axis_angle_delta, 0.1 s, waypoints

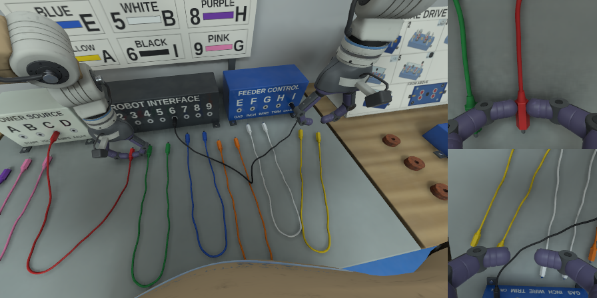R 349 -273 135, 0 0 -100, 0 100 0, 22, tips 0 -20 130, 0 19 130. L 430 202 1, 0 0 -100, 0 100 0, 8, tips 0 12 129, 0 -12 130. Base. Camera 109 -14 415, 59 -11 -80, -18 -98 0

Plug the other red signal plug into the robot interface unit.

right position: 0.0 0.0 0.0; rotation: -0.16 -0.99 0.01 0.2; gripper: 2.2; thumb: 0.0 0.0 0.0; index: 0.0 0.1 0.0
left position: 0.2 1.0 4.0; rotation: -0.15 -0.73 0.67 0.3; gripper: 0.0; thumb: 0.0 -0.3 -0.1; index: 0.0 0.4 -0.2
base: 0.0 0.0 0.0
